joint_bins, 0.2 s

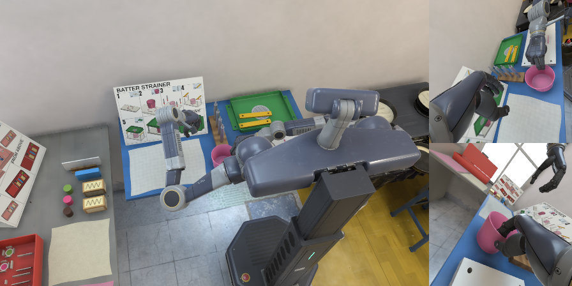R joints 17 54 -104 90 67 -21 -15, 341 177 70, 3 37 -93, 7 93 37, 0, tips 16 41 123, 24 55 124, 9 52 125, -10 42 57, -22 42 51. L joints 90 69 -66 99 98 -89 -43, 393 373 252, 0 0 -100, -65 76 0, 36, tips 15 -21 124, 21 -72 125, 4 -72 125, -12 -73 122, -28 -75 109. Torso joints 620. Base. Camera -474 493 1442, 55 -14 -83, -22 -98 2

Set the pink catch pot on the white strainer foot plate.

132 135 135 142 124 116 140 0 128 128 128 128 128 128 128 128 128 128 128 128 128 128 128 128 128 128 128 128 128 128 95 128 128 128 128 128 128 128 128 128 128 128 128 128 128 128 128 128 128 128
